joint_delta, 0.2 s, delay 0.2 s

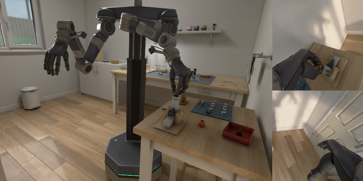R joints 57 36 -37 110 32 -98 -2, 473 -339 212, 0 0 -100, 100 0 0, 96, tips 15 -12 123, 21 106 124, 4 106 125, -13 107 122, -28 104 102. L joints -54 92 110 97 -75 -35 -23, 540 200 151, -1 -1 -100, -87 -49 1, 9, tips 16 -34 124, 24 -58 125, 6 -58 125, -9 -40 59, -21 -41 54. Torso joints 628. Base. Camera 1178 45 335, -96 -3 -28, -4 100 3

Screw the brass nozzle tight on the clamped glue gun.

R498501501500500499500500 L577456463520769271001491t501477491i498510496m500510495r499499498l500499497 B500500500
